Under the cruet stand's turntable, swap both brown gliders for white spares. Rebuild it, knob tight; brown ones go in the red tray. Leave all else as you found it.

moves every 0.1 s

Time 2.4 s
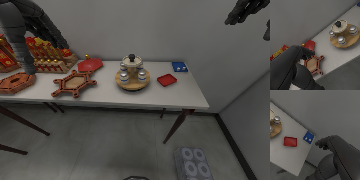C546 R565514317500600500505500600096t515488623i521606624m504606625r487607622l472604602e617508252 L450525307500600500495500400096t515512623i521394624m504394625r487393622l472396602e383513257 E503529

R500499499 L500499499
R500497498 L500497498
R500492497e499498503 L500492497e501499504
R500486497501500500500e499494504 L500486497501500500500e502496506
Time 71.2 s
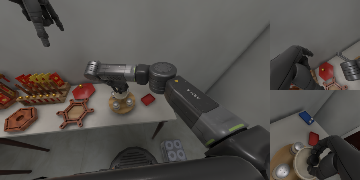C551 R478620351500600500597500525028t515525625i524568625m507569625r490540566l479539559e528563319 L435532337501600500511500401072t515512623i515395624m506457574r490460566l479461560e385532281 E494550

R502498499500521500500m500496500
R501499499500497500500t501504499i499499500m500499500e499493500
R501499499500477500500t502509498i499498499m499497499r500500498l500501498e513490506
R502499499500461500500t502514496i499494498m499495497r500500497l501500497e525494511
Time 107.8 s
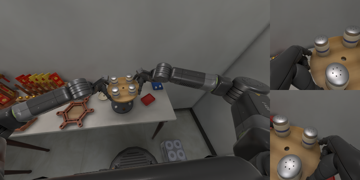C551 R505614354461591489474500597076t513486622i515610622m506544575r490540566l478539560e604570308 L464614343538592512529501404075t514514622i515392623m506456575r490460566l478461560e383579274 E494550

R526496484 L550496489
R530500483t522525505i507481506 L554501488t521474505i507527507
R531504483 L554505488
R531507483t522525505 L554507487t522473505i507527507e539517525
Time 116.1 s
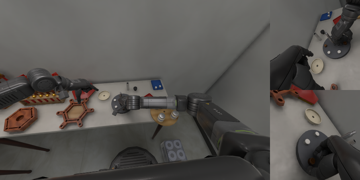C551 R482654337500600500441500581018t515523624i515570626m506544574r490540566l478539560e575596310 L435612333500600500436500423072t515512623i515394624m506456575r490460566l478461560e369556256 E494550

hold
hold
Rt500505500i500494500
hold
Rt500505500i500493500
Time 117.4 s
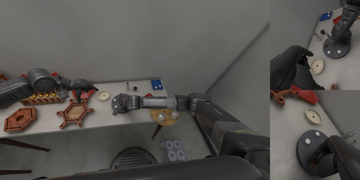C551 R482654337500600500441500580005t515531624i516559625m506544572r490540563l479539557e575596310 L435612333500600500436500423072t515512623i515394624m506456575r490460566l478461560e369556256 E494550

Rm500500497r500500497l501500497
Rm500500497r500500497
hold
Ri502487496m500500497r500500497l500500498
R501495499500501500500
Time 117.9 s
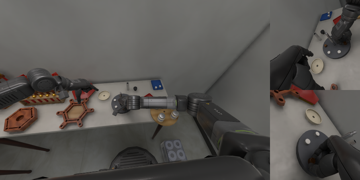C551 R482654337500600500441500580005t515531624i516559626m506544568r490540560l479539554e575596310 L435612333500600500436500423072t515512623i515394624m506456575r490460566l478461560e369556256 E494550

R501488499500502500500
R502485498500503500500m500500497r500501498l500501498
R504487495500503500500
R511488491500504500500
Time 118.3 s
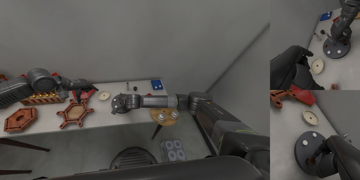C551 R482649336500600500444500583005t515531624i516559626m506544565r490540557l479540552e576595311 L435612333500600500436500423072t515512623i515394624m506456575r490460566l478461560e369556256 E494550

R520486488500505500500m500501498r499501499l500501499e516495498
R531484490500507500500e525492496
R541482496500509500500e533490493
R546483504500509500500r500502499l500501500e537488490
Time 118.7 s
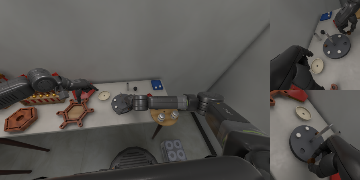C551 R495643333500600500453500588006t515531624i516559626m506545563r490541556l478541551e586592309 L435612333500600500436500423072t515512623i515394624m506456575r490460566l478461560e369556256 E494550

R547485510500509500500e537486489
R547488516500510500500e535485488
R546492521500510500500e532485487
R544496526500509500500e527486487 L501498499
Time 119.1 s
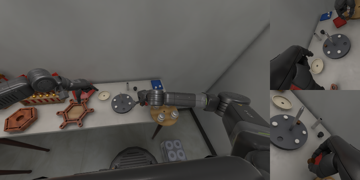C551 R514638340500600500466500594006t515531624i516559626m506545563r490543556l478542551e602586303 L435612333500600500436500423072t515512623i515394624m506456575r490460566l478461560e369556256 E494550

R541502529500509499500e522489489
R536509531500509499500e514494492
R527515531500509500500e505500495
R518521529500509500500e497505499
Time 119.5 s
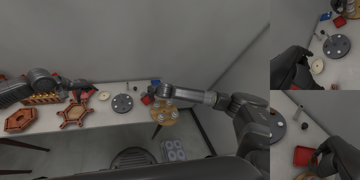C551 R529641353500600500479500598006t515531624i516559626m506545563r490543556l478542551e608583300 L435612333500600500436500423072t515512623i515394624m506456575r490460566l478461560e368556256 E494550

R508525526500508500500
R502523520500506500500
R499517513501504500500
R498510507
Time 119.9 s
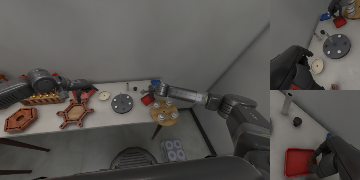C551 R531651362500600499488501599006t515531624i516559626m506545563r490543556l478542551e604587301 L435612333500600500436500423072t515512623i515394624m506456575r490460566l478461560e369556256 E494550

R499504502501501500500
R501500499
hold
hold
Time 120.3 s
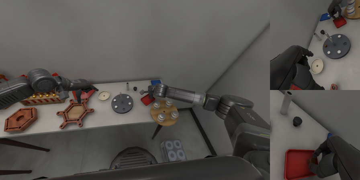C551 R531653363500600500489500599006t515531624i516559626m506545563r490543556l478542551e602588301 L435612333500600500436500423072t515512623i515394624m506456575r490460566l478461560e369556256 E494550

R500503499
R500508499
R500509499
R501506499t501509498i502490497
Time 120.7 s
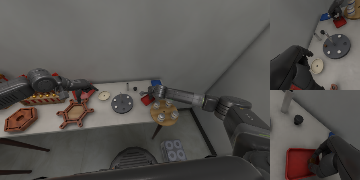C551 R531656363500600500489500599006t515531624i516559626m506545563r490543556l478542551e602589301 L435612333500600500436500423072t515512623i515394624m506456575r490460566l478461560e369556256 E494550

R501502500t500503499i500497499
Rt500499500i500501500
R500499499t500499500i500501500
Rt500498500i500502500
Rt500498500i499502500
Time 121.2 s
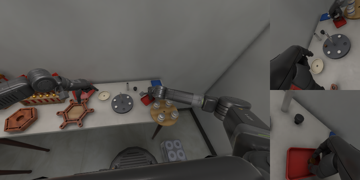C551 R531656363500600500489500599009t515529624i516561626m506545563r490543556l478542551e602590301 L435612333500600500436500423072t515512623i515394624m506456575r490460566l478461560e369556256 E494550

Rt500495500i499507500m500500502r500499501l500499501
Rt500494500i499509500m500501504r500497503l500500503
Rt500496500i500507499m500499505r500498506l500499504
Rm500498507l501498506
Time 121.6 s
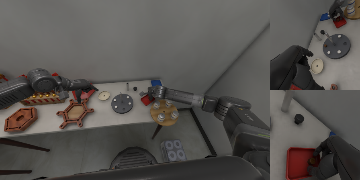C551 R531656363500600500489500599018t515524624i515569626m506545567r490540559l478541554e602590301 L435612333500600500436500423072t515512623i515394624m506456575r490460566l478461560e369556256 E494550

Rr500500503
Rm500499505r500500502l500500502
Ri500499500m500500502r500500502l500500502
Ri500499500m500500502r500500502
Rr500500502
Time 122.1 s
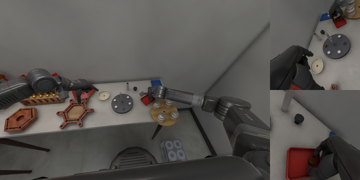C551 R531656363500600500489500599018t515523624i515570625m507543573r490540564l478540559e602590301 L435612333500600500436500423072t515512623i515394624m506456575r490460566l478461560e369556256 E494550

Rr500500502
hold
R501498500l501499500
R501492500
R501486500
R503483504
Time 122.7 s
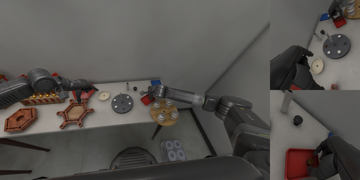C551 R531654363500600500489500599018t515523624i515570625m507543574r490540566l479539559e602589301 L435612333500600500436500423072t515512623i515394624m506456575r490460566l478461560e369556256 E494550

R506484509
R513487519e503488506
R519491529
R523496536
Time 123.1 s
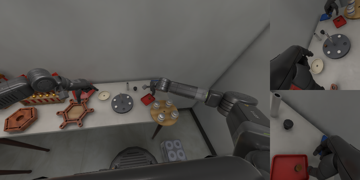C551 R536648371500600500489500599018t515523624i515570625m507543574r490540566l479539559e604584303 L435612333500600500436500423072t515512623i515394624m506456575r490460566l478461560e369556256 E494550

R524499539
R522504535
R518508529
R512509519
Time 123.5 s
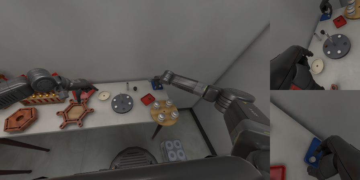C551 R545650386500600500489500599018t515523624i515570625m507543574r490540566l479539559e600583306 L435612333500600500436500423072t515512623i515394624m506456575r490460566l478461560e369556256 E494550

R507508510
R503505503
hold
hold
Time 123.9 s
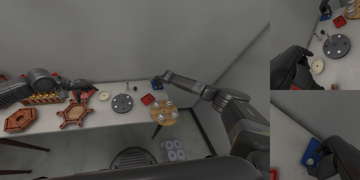C551 R546653389500600500489500599018t515523624i515570625m507543574r490540566l479539559e599584306 L435612333500600500436500423072t515512623i515394624m506456575r490460566l478461560e369556256 E494550

hold
R501503500
R502506501
R502507500
